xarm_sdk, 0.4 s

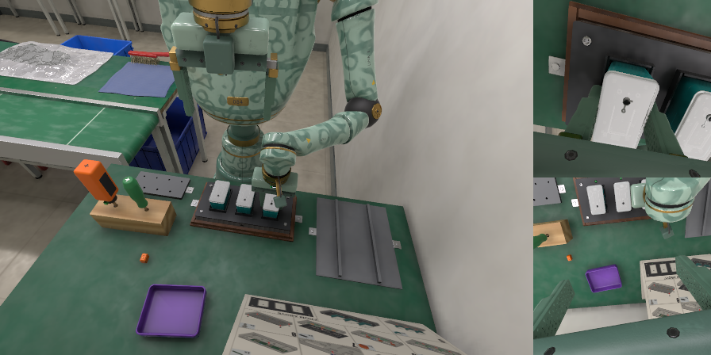R 411 16 414, 0 0 -100, 0 100 0, 110. L 348 108 65, -1 0 -100, -13 -99 0, 42. Base. Camera 736 70 636, -64 3 -76, -2 100 5
right.set_servo_cartesian([411.5, 16.2, 413.7, -179.8, 0.2, 180.0])
right.set_gripper_position(850)
left.set_servo_cartesian([348.3, 108.5, 64.6, 179.8, 0.5, -7.2])
left.set_gripper_position(324)
base.move(0.0, 0.0, 0.0)

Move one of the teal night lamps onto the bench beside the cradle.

right.set_servo_cartesian([411.4, 16.4, 413.7, -179.8, 0.2, 180.0])
left.set_servo_cartesian([362.3, 108.5, 91.7, 179.8, 0.5, -7.3])
left.set_gripper_position(246)
base.move(0.3, 0.0, 0.0)
